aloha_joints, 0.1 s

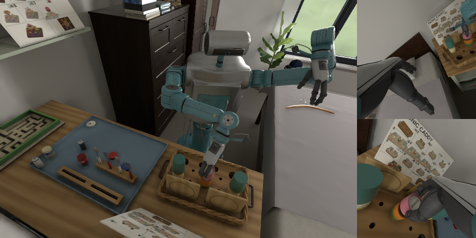R joints 114 7 -93 68 62 -97 97, 663 -74 152, 0 0 -100, 78 -63 0, 48, tips 15 16 124, 22 78 125, 4 79 125. L joints 144 65 -71 109 98 -110 46, 431 320 394, 0 0 -100, -100 0 0, 96, tips 15 12 123, 21 -106 124, 4 -106 125. Torso joints 171. Base. Camera 1072 -215 778, -75 0 -66, -3 100 4
[2.519, 1.137, -1.240, 1.910, 1.716, -1.913, 0.801, 1.00, 0.015, 0.012, 0.123, 0.021, -0.106, 0.124, 0.004, -0.106, 0.125, 1.990, 0.125, -1.620, 1.190, 1.083, -1.697, 1.688, 0.50, 0.015, 0.016, 0.124, 0.022, 0.078, 0.125, 0.004, 0.079, 0.125, 0.171, 0.000, 0.000, 0.000]

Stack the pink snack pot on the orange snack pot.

[2.517, 1.138, -1.240, 1.910, 1.716, -1.912, 0.801, 1.00, 0.015, 0.012, 0.123, 0.021, -0.106, 0.124, 0.004, -0.106, 0.125, 1.991, 0.128, -1.621, 1.196, 1.084, -1.696, 1.692, 0.34, 0.016, 0.025, 0.123, 0.021, 0.073, 0.125, 0.005, 0.077, 0.125, 0.171, 0.000, 0.000, 0.000]
